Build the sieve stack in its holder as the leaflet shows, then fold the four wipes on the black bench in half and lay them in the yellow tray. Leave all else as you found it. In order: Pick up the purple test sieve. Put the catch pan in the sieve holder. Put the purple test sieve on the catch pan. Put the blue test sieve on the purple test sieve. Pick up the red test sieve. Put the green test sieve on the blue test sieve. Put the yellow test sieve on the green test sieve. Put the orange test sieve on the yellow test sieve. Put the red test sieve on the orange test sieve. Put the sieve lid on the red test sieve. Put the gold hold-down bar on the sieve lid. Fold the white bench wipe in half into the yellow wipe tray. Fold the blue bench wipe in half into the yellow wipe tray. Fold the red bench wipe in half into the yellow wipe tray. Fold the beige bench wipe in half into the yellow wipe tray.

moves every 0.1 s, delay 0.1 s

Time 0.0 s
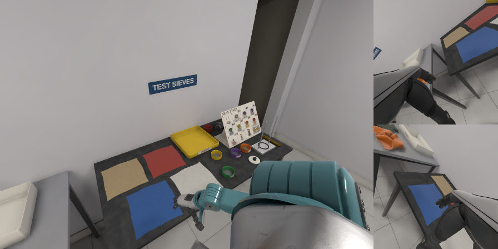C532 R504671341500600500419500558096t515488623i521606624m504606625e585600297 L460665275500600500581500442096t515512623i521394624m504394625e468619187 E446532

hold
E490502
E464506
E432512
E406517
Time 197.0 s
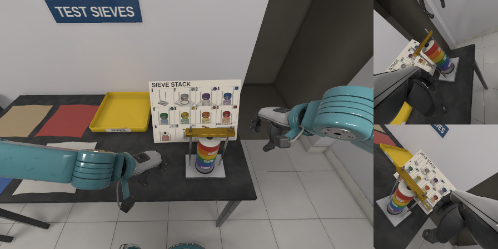C548 R559591318501600500481500598051t515514624i521580625m504580625e628562265 L479620303500600500438500422048t515485625i521421625m504422625e392554280 E500548

hold
hold
B497507501
B493520502
B488534502
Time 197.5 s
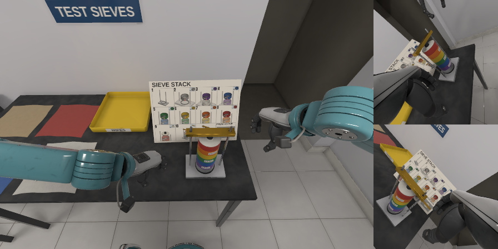C548 R559591318500600500481500598051t515514624i521580625m504580625e627562264 L479620303500600500438500422048t515485625i521421625m504422625e391554280 E500548

B483545503
B481551504
B481551504
B483546503
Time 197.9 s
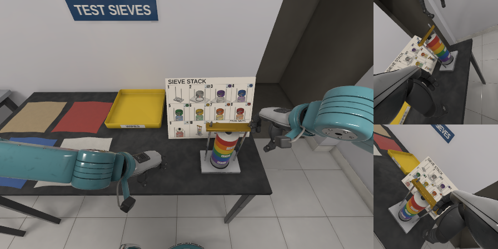C548 R559591318500600500481500598051t515514624i521580625m504580625e628562265 L479620303500600500438500422048t515485625i521421625m504422625e392554280 E500548

B486537503
B491524502
B497510501
B501505500
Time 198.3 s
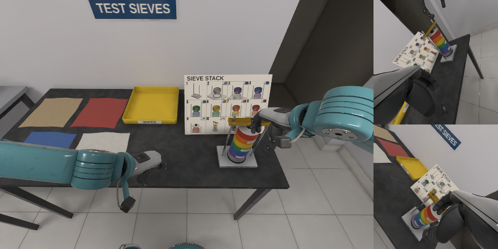C548 R559591318501600500481500598051t515514624i521580625m504580625e629562265 L479620303500600500438500422048t515485625i521421625m504422625e393554281 E500548

B503511500
B504521500
B505531499
B506540499
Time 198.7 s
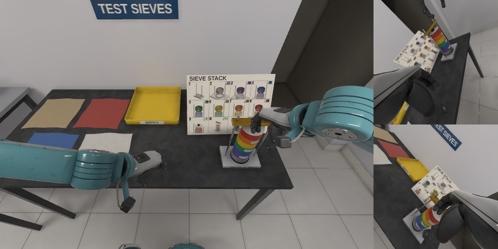C548 R559591318500600500481500598051t515514624i521580625m504580625e627562265 L479620303500600500438500422048t515485625i521421625m504422625e391554280 E500548

B508548499
B509554499
B510559499
B510562499
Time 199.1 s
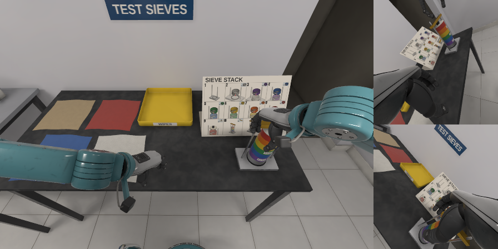C548 R559591318500600500481500598051t515514624i521580625m504580625e628562265 L479620303500600500438500422048t515485625i521421625m504422625e392554280 E500548

B511564499
B511566499
B511566499
B511565499
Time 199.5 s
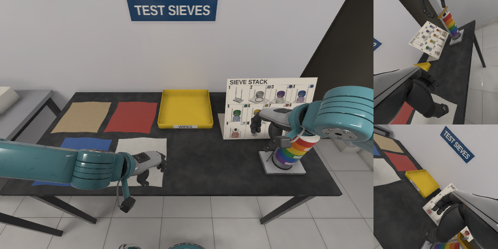C548 R559591318500600500481500598051t515514624i521580625m504580625e628562265 L479620303500600500438500422048t515485625i521421625m504422625e392554280 E500548

B511563499
B510559499
B509554499
B508547499
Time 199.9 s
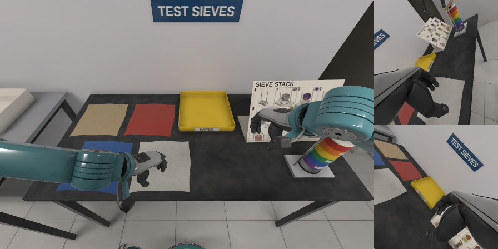C548 R559591318501600500481500598051t515514624i521580625m504580625e628562265 L479620303500600500438500422048t515485625i521421625m504422625e392554280 E500548

B507540500
B506533500
B504525500
B502516499
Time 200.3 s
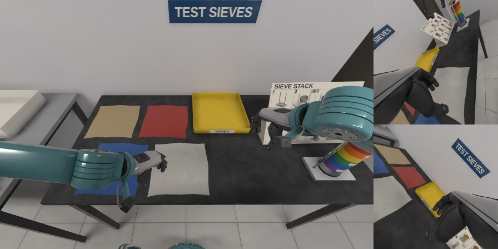C548 R559591318501600500481500598051t515514624i521580625m504580625e627562265 L479620303500600500438500422048t515485625i521421625m504422625e391554280 E500548

hold
hold
R502501500
hold
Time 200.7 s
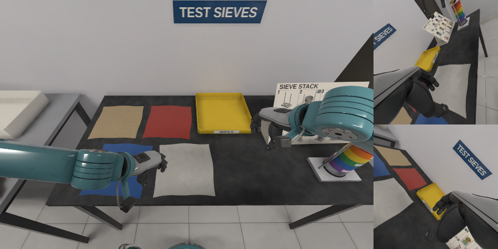C548 R559591318501600500481500598051t515514624i521580625m504580625e628562265 L479620303500600500438500422048t515485625i521421625m504422625e392554280 E500548

hold
hold
hold
R496506502t500503500i500498500m500498500 L500502504500497500500t500499500i500501500m500501500
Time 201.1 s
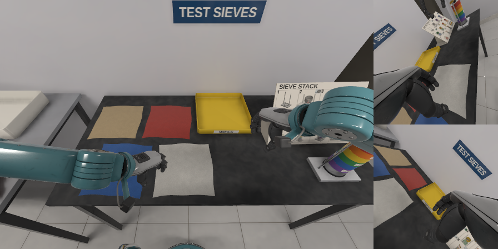C548 R559591318501600500481500598051t515514624i521580625m504580625e628562265 L479620303500600500438500422048t515485625i521421625m504422625e392554280 E500548

R490513504500501500500t500504500m500499500 L500504509500495500500
R486517506t500511499i500494500m500496499 L500506512500493500500
R484520508500501500500t500503500i500499500m500499500 L500506514500492500500
R481524509500502500500t500498500m500499500 L501507517500490500500
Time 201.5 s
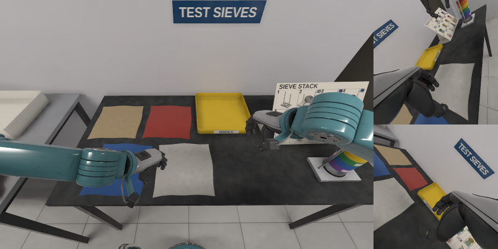C548 R555596320500600500482500598045t515518624i521577625m504579625e625566267 L479621306500600500443500418047t515484625i521422625m504422625e394556281 E500548

R479527509500502500500 L501509520500488500500
R476531511500502500500 L500510522500487500500
R474534512500503500500 L500510523500486500500
R473534512 L500511523500486500500e513507508
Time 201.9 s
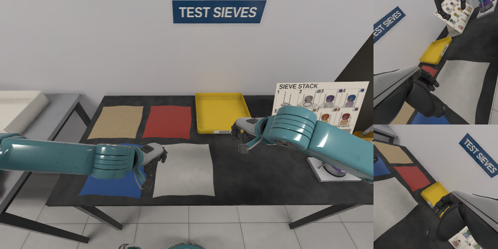C548 R546607324501600499484501599046t515517624i521577625m504578625e616575272 L479625314500600499458500409047t515484625i521422625m504423625e398559283 E500548

R473533512501502500500 L500511524500486500500e515506509
R475532511500502500500 L501510523500486500500
R477529510500502501500 L500509520500487500500
R480525508501502501500 L500508517501490500500
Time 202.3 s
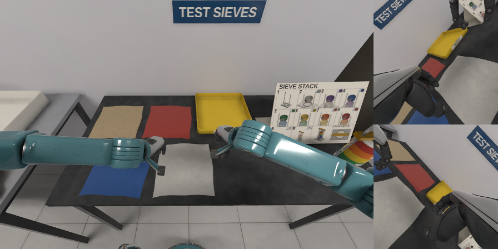C548 R535622329501600499488501599046t515516624i521577625m504578625e604584275 L479630324500600499478499402047t515484625i521422625m504423625e404562287 E500548

R483522507501502500500 L500507515501491500500
R486518506e485505504 L501506512500492500500
R489514505500501500500 L500505510500494500500
R494508504 L500502506
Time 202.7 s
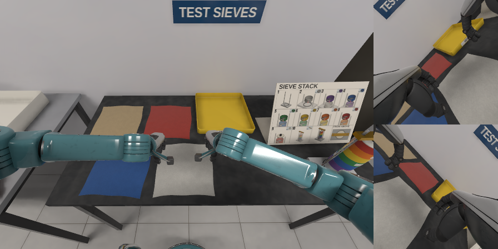C548 R527632332501600499491501600046t515516624i521577625m504578625e596588277 L479633331500600499492499400047t515484625i521422625m504423625e408565289 E500548

hold
hold
L500500500
R500500500 L500501500
R500505500e497513494 L500505500e499517495
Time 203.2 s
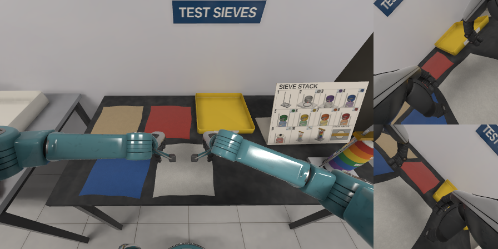C548 R526634333501600499491501600046t515516624i521577625m504578625e594589277 L479634332500600499494499400047t515484625i521422625m504423625e409566289 E500548

R499512500e493528489 L500513500e498538488
R499521499e491538487 L499521500e499551484
R500526500500500500500e490540486 L500526500e502554484
R500528500e490539486 L500528500e504552484
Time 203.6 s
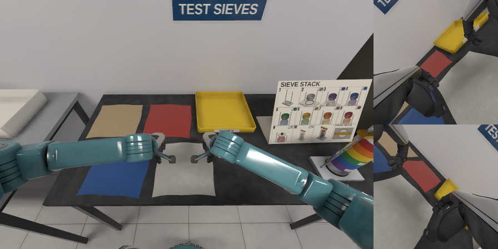C548 R525634332500600499491501600046t515516624i521577625m504578625e592594272 L479634331500600499494499400047t515484625i521422625m504423625e409574284 E500548

R500524500500500500500e492534490 L500524500500500500500e504544488
R500521500e493531493 L500521500e504538491
R500519500e493530493 L500519500e504537492
R500519500e491531492 L500520500e505539490
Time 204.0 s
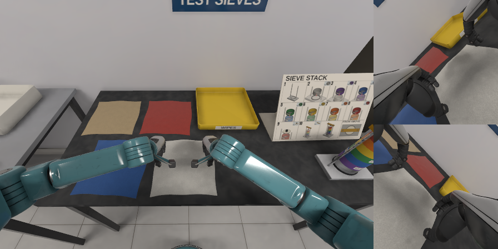C548 R526636329500600499491501600046t515516624i521577625m504578625e588600265 L479636328500600499494499400047t515484625i521422625m504423625e410585275 E500548

R500518500e489532491 L500518500e507540488
R500513500e488531492 L500513500e509539489
Re489520493 L500505500e509528489
Le507513493
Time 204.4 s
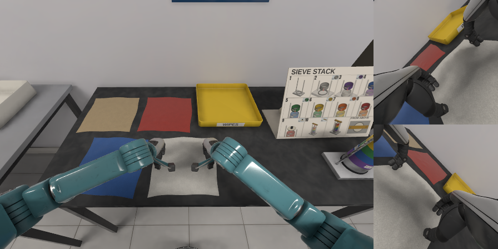C548 R526634326500600499491501600046t515516624i521577625m504578625e584604258 L479634325500600499494499400047t515484625i521422625m504423625e412593267 E500548

hold
hold
hold
R500502500
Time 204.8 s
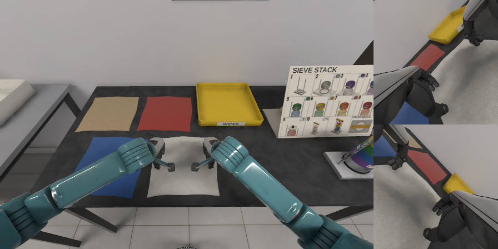C548 R526633326500600499491501600046t515516624i521577625m504578625e582605257 L479633325500600499495499400047t515484625i521422625m504423625e414595265 E500548

R500506500501500500500 L500505500501499500500
R500510500 L500511500
R500512500 L500513500
R499512500 L500512501
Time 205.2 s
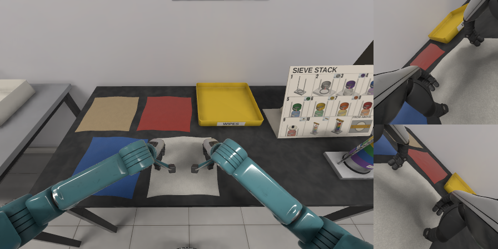C548 R525635326500600500491500600046t515516624i521577625m504578625e582606256 L479635325500600500495500400047t515484625i521422625m504423625e414596264 E500548

R499509500 L500509500500500501500
R500506499 L500506499
Ri500500501
R500505499t500500501 L500505500
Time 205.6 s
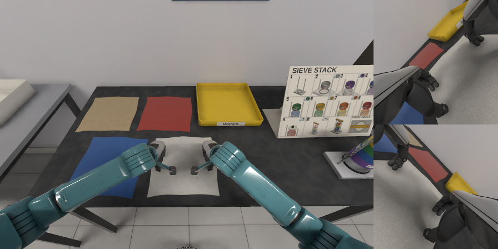C548 R525638326500600500491500600046t515516624i521577625m504577625e582606256 L479638326500600500496500400046t515484625i521423625m504423625e415596264 E500548

Rm500500501
R500505499499500500500i500501500 L500504499t501499499m501499500
hold
R500505499 Lm501499501
hold
Lt500500501
Rt500503500i500497500m500497500 Lt500498500i500502500m500502500
Rt500505500i500495500m500495500 Lt500496500i500505500m500505500
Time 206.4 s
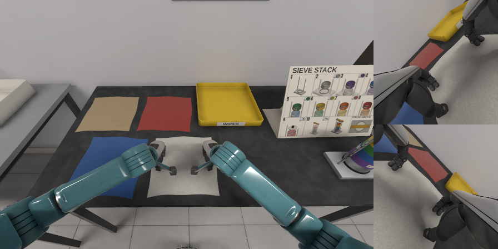C548 R525638326500600500491500600046t515516625i521577625m504577625e582606256 L479638326500600501496501400045t515483624i521423625m505423625e415596264 E500548

R500504499i500495500 Lt500495500
Rt500506500i500495500m501500500 Li500505500
Rt501506500i500495500m500501500 Lt500497500i500505500m499500500
Rt501502500i500495500 Lt500496500i500505500
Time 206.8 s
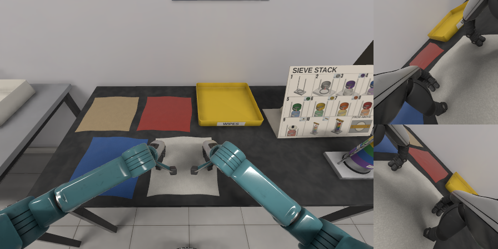C548 R525638326500600500491500600041t515517625i521571625m504576625e582606256 L480638326500600501496501400039t515480624i521427625m504425625e415596264 E500548

Ri500495500 Li500506500
R500503500i500495500 Lt500496500i500501500
Ri500495500 Lt500496500
Ri500494500 L499505498
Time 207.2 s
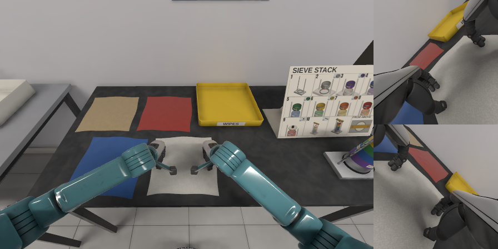C548 R525638326500600500491500600039t515518625i521567626m504576625e582606256 L480638326500600501496501400035t516476624i521427626m504425625e415596264 E500548

R500504499i500493500 Lt500496500m501500500
Rt500504499i500497499m500499500
Rt501516497i500489496m500495499 L499504499t500496500
Rt502527493i499482493m501490498 Lt500495500
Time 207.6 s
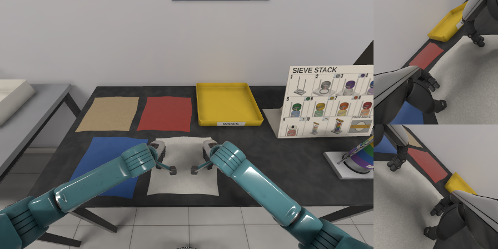C548 R525638327500600501491499600035t515520624i521565626m504576625e582606256 L480638325500600500496500400035t516475625i521426626m504424625e415596264 E500548

Rt503531489i499478491m501489497
Rt502523491i499485494m500489497 Lt500494499i500505499m500502500
Ri500489496m500492498 Lt501482494i500513497m500507498
Rt499487505i501508504m500503503 L500500500500500500500t502471489i500521494m500510497
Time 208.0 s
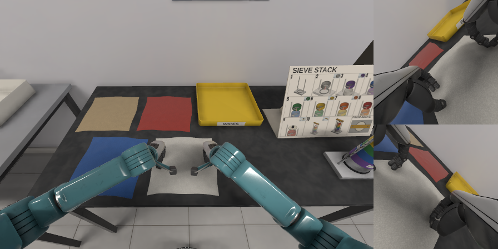C548 R525638326500600500491500600000t516542619i520551622m504564622e582606255 L480638325500600500495500400032t515474625i521429625m504425625e415596264 E500548

R500500501t500492505i501504503m500501503 L500500501t503470487i499519494m500511497
Rt500495504i500503503m500500503 Lt502482492
Rt500501502i500500502m500498502 Lt502490496i499509497m500505499
Rt500502501i500498501m500497501 Lt502490497i500510497m500504500
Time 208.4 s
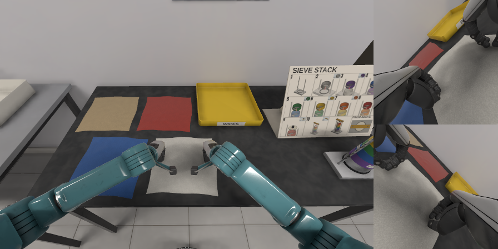C548 R525638326500600500491500600006t515536624i521553625m504563625e582606255 L480638325500600500495500400000t516450617i520442622m504437622e415596264 E500548

Rt500504500i500496500m500496500 Lt502489496i500512497m500504500
Rt500505500i500495499m500495500 Lt502488495i500513496m500504500
Rt500506500m500494500 Lt499514506i501494502m500497503
Rt500501500i500497499m500495500 Lt499512506i500498502m500499503
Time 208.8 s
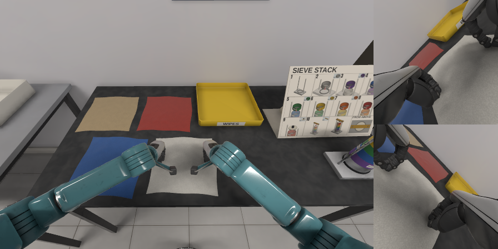C548 R525638326500600500491500600001t515538625i521549625m504558625e582606256 L480638325500600500495500400000t515449618i521442624m505441622e415596264 E500548

Rm500494499 Lt499509505i500499502m500500502
Rm500494500 Lt500502502m500504501
Rm500495500 Lt500498500i500504500m500504500
Rm500495500 Lt500497500i500506500m500505500
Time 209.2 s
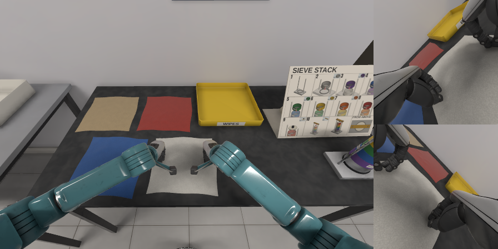C548 R525638326500600500491500600000t515537625i522548625m504551625e582606256 L480638325500600500495500400004t515459624i521440626m504441625e415596264 E500548

Rt501509498i499497499m500498499 Lt500496501i500507500m500505500
Rt503521492i498489495m500495496 Li500507499m500505500
Rt504532485i497482491m501492495 Lt501496500i500508498m500505500
Rt505534483i497480489m501492495 Li500508498m500505500
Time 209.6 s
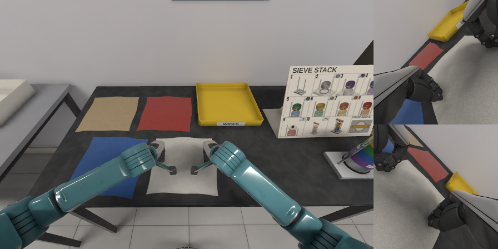C548 R525638326500600499491501600000t514540624i521547625m504547624e582606256 L480638325500600500495500400000t514457625i522446626m504447626e415596264 E500548

Ri498481490 Lm500506500
Rm499493496 Lt501492498i499503499m500502499
Rt505531484 Lt502479493i498511495m500506496
Lt504468486i497519491m500509494
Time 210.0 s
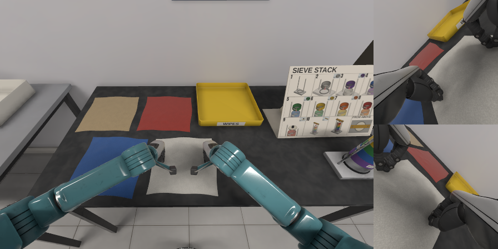C548 R525638326500600499491501600000t514542624i521547625m505547623e582606255 L480638325500600500495500400000t514457625i522448626m504449626e415596264 E500548

Lt505464482i497523488m501511493
Li497522489
Li497522489m501511494
hold
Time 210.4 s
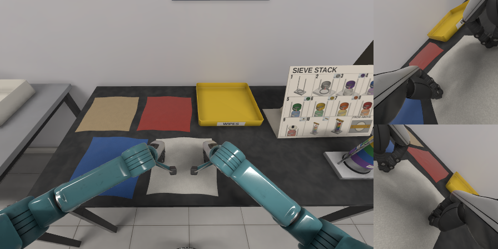C548 R525638326500600500491500600000t513542623i521547625m504547623e582606255 L480638325500600500495500400000t515453624i522448626m507450625e415596264 E500548

hold
hold
R501499501 L500497501
R501496501 L500494501
R500491501 L500490501
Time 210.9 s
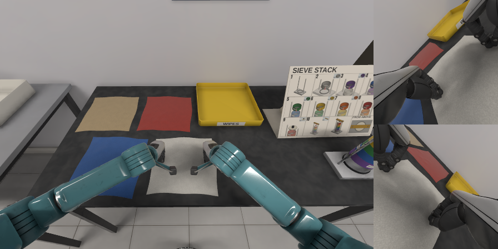C548 R525638326500600499491501600000t513543623i521547625m504547623e582606255 L480637325500600500495500400000t514451624i522448626m506450625e415596264 E500548

R500487500 L500488500
R500486500 L500487500499500500500
R500487500 L500487500499501500500t500506500i500501499m498499500
R500489500i498482490 L500489500i500501500m498499501
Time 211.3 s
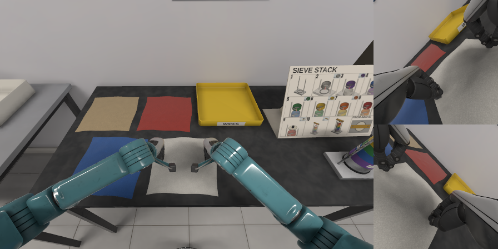C548 R525633326500600500491500600000t513543623i521547625m504547623e582606257 L480632325500600499495499400000t514451624i522448626m506450625e415595265 E500548

R500492500 L499493500t500506499i500501500
Rt505527487i498484491m501494496 L500496500t500499498i500503499m499500500
R500499500t504518492i499490495m500497499 Lt500498499
Rt502510496i500495498m500499500 Lt500496499i500503499m500501499
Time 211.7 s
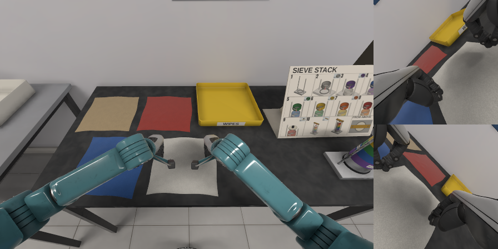C548 R525630326500600500491500600000t513543623i521548624m504547624e582605258 L479629325500600499494499400000t514458623i522448626m504449626e415594266 E500548

Rt501502499i500501500m499502501 Lt501497499
Rt500498499i500502500m500503501 Li500502500
R500501500t499486502i501512503m499513504 L500501500t500512502i501489502m500488503
Rt499465503i502536504m498538505 Lt500534503i502466503m497463504
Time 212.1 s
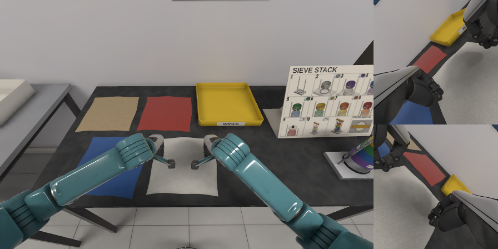C548 R525629326500600500491500600000t514542623i523550625m503549625e582605258 L479629325500600499495499400000t514457623i523449626m503449625e415594266 E500548

R500502500t501453501i501547501m500548502 L500502500t500553499i502451499m500448500
R500502500t501458497i499538497m501543497 L500502500t501544497i500456496
R500502500i497524495 L500502500i497474495
R500502500t501489497m501510497 L500502500t501509498m502492497
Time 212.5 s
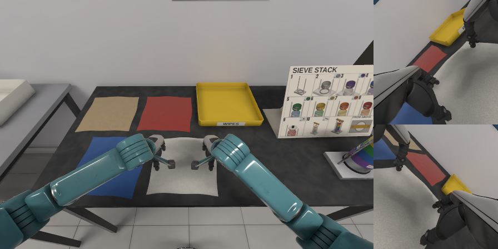C548 R525630326500600500491500600083t514498625i524594628m503597629e582605258 L479630325500600499495499400084t514503625i524407628m503401628e415595266 E500548

R500502500 L500502500m501497499
R500502500 L500502500i499498499
R500502500t501500501i499500500m501500500 L500502500
R500502500 L500502500
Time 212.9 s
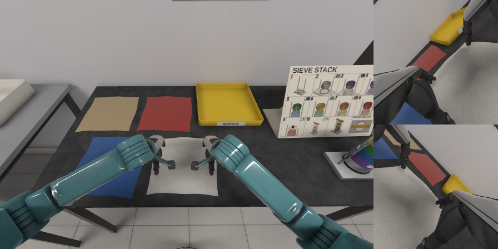C548 R525631326500600500491500600096t515487622i522606624m503607626e582605257 L479630325500600499495499400096t515512623i521395625m504394625e415595266 E500548

R500502500 L500502500
R500502500t500501500 L500503500
R500502499
R500502499 L500502500
